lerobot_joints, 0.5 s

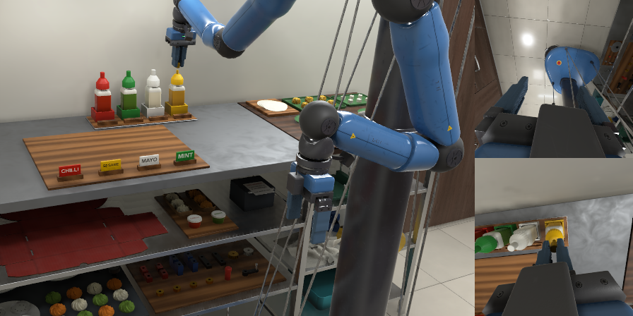R joints 81 44 67 0 -100 0, 176 -835 196, 3 -17 -98, -99 -16 0, 14. L joints 0 -33 145 0 -112 0, 222 216 114, 0 0 -100, 0 -100 0, 94. Torso joints 753. Base. Camera 779 1113 673, -37 -85 -38, -92 38 7
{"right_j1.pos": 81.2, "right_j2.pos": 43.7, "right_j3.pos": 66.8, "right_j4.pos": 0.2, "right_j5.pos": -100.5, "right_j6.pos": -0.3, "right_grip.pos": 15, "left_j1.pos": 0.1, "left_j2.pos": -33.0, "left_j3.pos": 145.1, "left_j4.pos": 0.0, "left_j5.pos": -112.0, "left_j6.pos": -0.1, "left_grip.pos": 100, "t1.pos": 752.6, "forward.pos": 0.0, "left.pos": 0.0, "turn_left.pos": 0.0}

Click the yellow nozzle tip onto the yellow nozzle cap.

{"right_j1.pos": 81.1, "right_j2.pos": 43.0, "right_j3.pos": 65.3, "right_j4.pos": 0.0, "right_j5.pos": -98.4, "right_j6.pos": 0.2, "right_grip.pos": 0, "left_j1.pos": 0.0, "left_j2.pos": -33.0, "left_j3.pos": 145.1, "left_j4.pos": 0.0, "left_j5.pos": -112.1, "left_j6.pos": 0.0, "left_grip.pos": 100, "t1.pos": 752.6, "forward.pos": 0.1, "left.pos": 0.0, "turn_left.pos": 0.0}
